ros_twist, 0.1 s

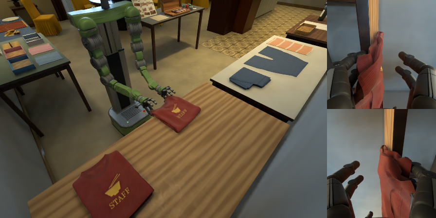R 652 -108 825, 100 0 2, 2 0 -100, 90, tips 19 -54 146, 18 53 147, -18 51 147, -18 -51 147. L 658 90 826, 100 0 2, -2 0 100, 68, tips 19 43 147, 18 -40 146, -18 -41 147, -18 41 147. Base. Camera 1327 -640 1694, -51 48 -71, 70 72 -2

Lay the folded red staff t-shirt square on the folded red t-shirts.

right_twist: {linear: {x: -0.003, y: 0.002, z: 0.016}, angular: {x: -0.02, y: 0.08, z: 0.00}}
right_gripper: {position: 0.083}
right_thumb: {thumb_x: 0.000, thumb_y: 0.000, thumb_z: 0.000}
right_index: {index_x: 0.000, index_y: -0.011, index_z: 0.000}
right_middle: {middle_x: 0.000, middle_y: -0.024, middle_z: 0.000}
right_ring: {ring_x: 0.000, ring_y: 0.024, ring_z: 0.000}
left_twist: {linear: {x: -0.016, y: -0.007, z: 0.024}, angular: {x: -0.03, y: 0.05, z: 0.01}}
left_gripper: {position: 0.077}
left_thumb: {thumb_x: 0.000, thumb_y: -0.022, thumb_z: -0.002}
left_index: {index_x: 0.000, index_y: 0.029, index_z: -0.001}
left_middle: {middle_x: 0.000, middle_y: 0.023, middle_z: -0.001}
left_ring: {ring_x: 0.000, ring_y: -0.022, ring_z: -0.001}
cmd_vel: {linear: {x: 0.000, y: 0.000}, angular: {z: 0.00}}
